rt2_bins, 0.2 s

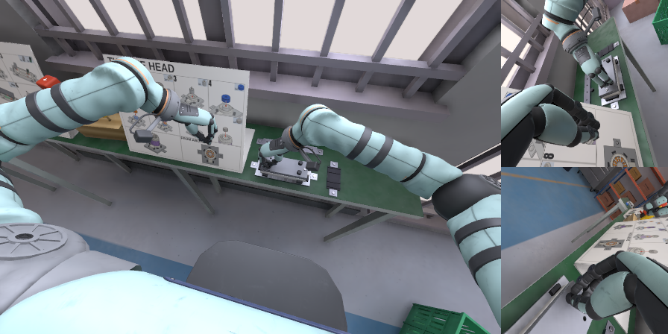R 428 49 835, 4 1 -100, -12 99 1, 0, tips 13 35 103, 20 46 105, 5 42 104. L 401 214 944, 0 0 -100, -50 86 0, 0, tips 13 -35 105, 20 -42 105, 6 -43 106. Base. Head 14 52. Camera 143 19 1323, 47 15 -87, 24 -97 -4

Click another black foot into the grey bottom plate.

0 128 128 130 128 128 128 255 127 127 128 128 128 128 128 128 128 128 128 128 128 128 128 255 128 128 128 128 128 128 128 128 128 128 128 128 128 128
